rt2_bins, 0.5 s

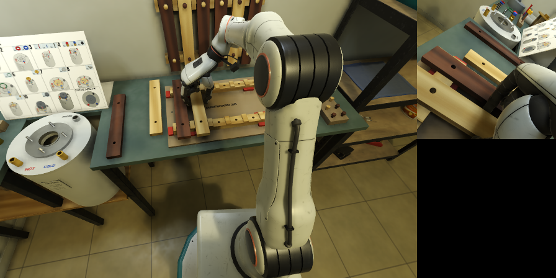R 603 182 53, -1 -1 -100, -15 99 -1, 29, tips 21 32 176, 21 102 178, 9 64 89, -15 61 79, -32 59 72. Camera 14 154 603, 58 -2 -82, -3 -100 0

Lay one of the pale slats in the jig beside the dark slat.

0 126 140 149 128 128 128 199 128 128 128 128 128 128 128 128 128 128 128 128 128 128 128
